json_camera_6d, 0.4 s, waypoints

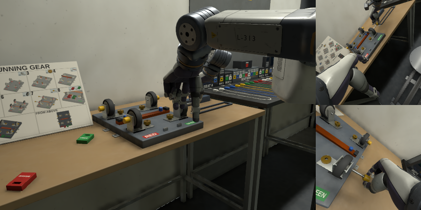R 163 -15 1068, -1 97 22, -62 -18 76, 7, tips 15 31 124, 16 62 126, 7 45 62, -10 43 56, -22 42 51. L 74 14 620, 2 97 25, 25 24 -94, 96, tips 15 12 123, 24 -106 124, 6 -106 125, -10 -40 66, -21 -39 60. Base. Camera 1164, -2 -97 -25
{"right": {"position": [0.163, -0.015, 1.068], "rotation": [-0.785, 0.128, -0.607, -0.620, -0.185, 0.763], "gripper": 0.007, "thumb": [0.015, 0.031, 0.124], "index": [0.016, 0.062, 0.126], "middle": [0.007, 0.045, 0.062], "ring": [-0.010, 0.043, 0.056], "little": [-0.022, 0.042, 0.051]}, "left": {"position": [0.074, 0.014, 0.620], "rotation": [0.968, -0.084, 0.235, 0.248, 0.239, -0.939], "gripper": 0.096, "thumb": [0.015, 0.012, 0.123], "index": [0.024, -0.106, 0.124], "middle": [0.006, -0.106, 0.125], "ring": [-0.010, -0.040, 0.066], "little": [-0.021, -0.039, 0.060]}, "base": [0.000, 0.000, 0.000]}

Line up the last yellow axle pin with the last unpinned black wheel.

{"right": {"position": [0.163, -0.014, 1.068], "rotation": [-0.785, 0.131, -0.606, -0.619, -0.184, 0.763], "gripper": 0.000, "thumb": [0.017, 0.049, 0.119], "index": [0.018, 0.045, 0.120], "middle": [0.007, 0.044, 0.064], "ring": [-0.010, 0.042, 0.056], "little": [-0.022, 0.042, 0.051]}, "left": {"position": [0.075, 0.015, 0.619], "rotation": [0.968, -0.084, 0.235, 0.249, 0.240, -0.938], "gripper": 0.096, "thumb": [0.015, 0.012, 0.123], "index": [0.024, -0.106, 0.125], "middle": [0.006, -0.106, 0.126], "ring": [-0.010, -0.040, 0.065], "little": [-0.021, -0.039, 0.060]}, "base": [0.000, 0.000, 0.000]}
